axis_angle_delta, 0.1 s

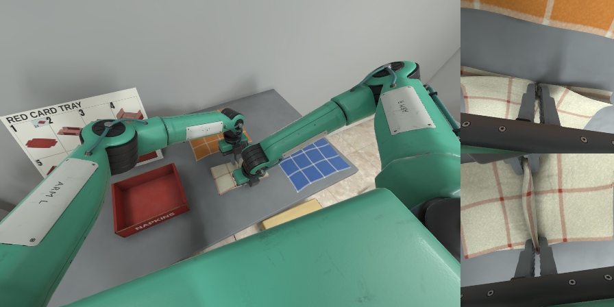R 433 -195 874, 17 2 -99, 9 -100 0, 8. L 542 -190 875, -18 -2 -98, 9 -100 0, 8. Base. Head -19 53. Camera 125 -27 1519, 57 -20 -80, -32 -95 0

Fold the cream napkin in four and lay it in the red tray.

right position: 0.0 0.0 -0.3; rotation: 0.71 0.70 0.06 0.2; gripper: 0.9
left position: 0.1 0.0 -0.2; rotation: 0.76 0.63 0.19 0.1; gripper: 0.8
base: 0.0 0.0 0.0
head: -0.2 0.0
